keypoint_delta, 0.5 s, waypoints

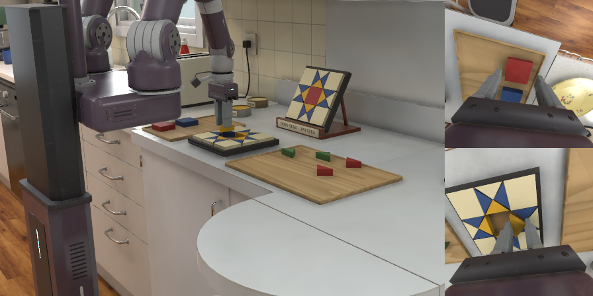R -11 435 1826, -1 100 -1, -55 0 84, 27. L -216 441 2004, 1 100 0, -60 0 80, 70. Base. Camera 499, -1 27 96, 100 4 0

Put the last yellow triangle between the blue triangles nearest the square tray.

R499520503498499503503499496 L502522499500500500499500499 B501500500
